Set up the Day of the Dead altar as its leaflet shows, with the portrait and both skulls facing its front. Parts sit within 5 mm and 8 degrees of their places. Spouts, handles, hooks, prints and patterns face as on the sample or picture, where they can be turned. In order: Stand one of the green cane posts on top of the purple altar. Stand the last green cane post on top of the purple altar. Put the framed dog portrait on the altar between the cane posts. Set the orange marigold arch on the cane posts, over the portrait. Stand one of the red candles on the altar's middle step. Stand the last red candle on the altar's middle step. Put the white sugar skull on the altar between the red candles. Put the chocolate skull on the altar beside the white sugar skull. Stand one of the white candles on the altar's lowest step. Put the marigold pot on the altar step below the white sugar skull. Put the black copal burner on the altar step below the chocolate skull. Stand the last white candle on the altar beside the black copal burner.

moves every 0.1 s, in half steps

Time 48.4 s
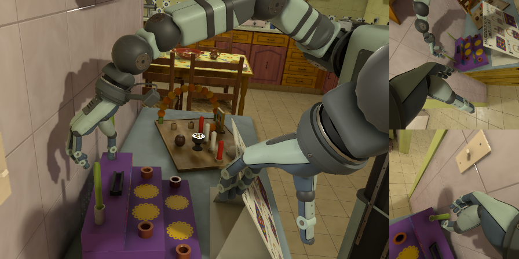C524 R464582385513599506413514453035t513515605i518562605m503562605r489559602e539507428 L528560323500600500566500425080t513510603i518411604m503411605r489410602e611491319

R518474548496520499500t500499500
R527490567496530499500
R531498578496536499500
R533502583496536499500
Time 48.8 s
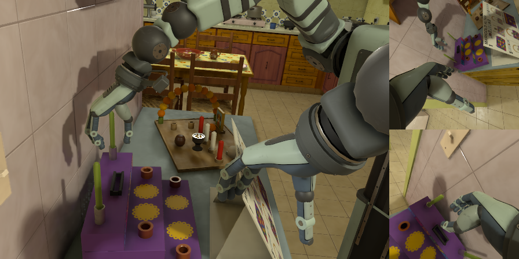C524 R469580399514599499404514475036t513514605i518563605m503564605r489564603e546495430 L528560324500600500566500425080t513510603i518411604m503411605r489410602e611491319

R532506585496536501500
R531508582496536501500e514466523
R531510580496536501500
R531510582496536501500
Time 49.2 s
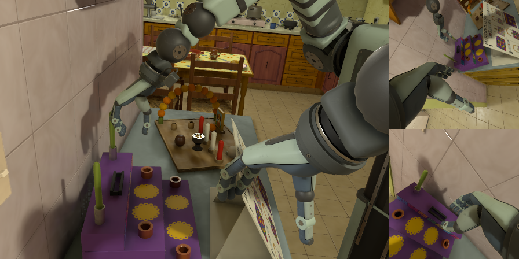C524 R476582417512599492401512502036t513514605i518563605m503564605r489564603e550487434 L528560324500600500566500425080t513510603i518411604m503411605r489410602e610491319

R533510583496536501500
R533512581496536501500
R533512581496536501500
R533512581495536503500
